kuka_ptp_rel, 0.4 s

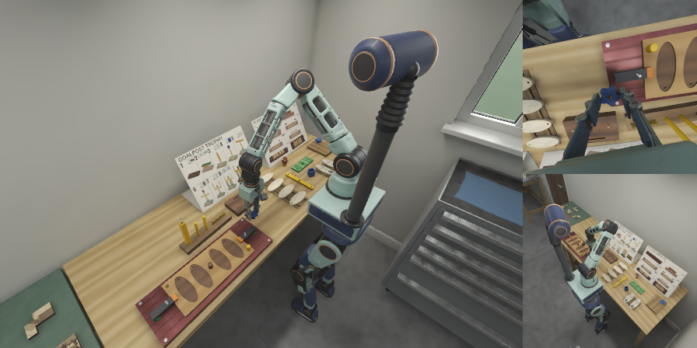R joints -1 43 63 122 -53 50 -88, 282 312 111, 1 -1 -100, -9 100 -1, 42. Torso joints 434. Base. Camera -223 813 942, 51 -56 -65, -74 -67 0

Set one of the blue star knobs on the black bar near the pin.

PTP_REL {A1 -10.76, A2 5.73, A3 -1.42, A4 -7.94, A5 -2.22, A6 3.82, A7 -2.20}
GRIP(32.7)
